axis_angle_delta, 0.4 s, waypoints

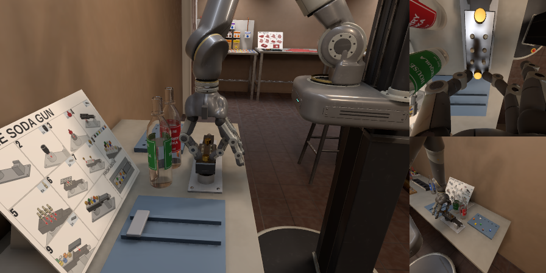R 408 199 113, -1 0 -100, -100 -10 1, 20, tips 0 -23 175, 30 99 175, 0 20 177, -30 94 177. Base. Camera 298 879 451, 15 -91 -39, -98 -17 2

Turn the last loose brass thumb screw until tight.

position: 0.0 0.0 0.3; gripper: 2.4; thumb: 0.0 -0.2 0.1; index: 0.0 1.7 -1.1; middle: 0.0 0.2 0.1; ring: 0.0 2.2 -1.2
base: 0.0 0.0 0.0
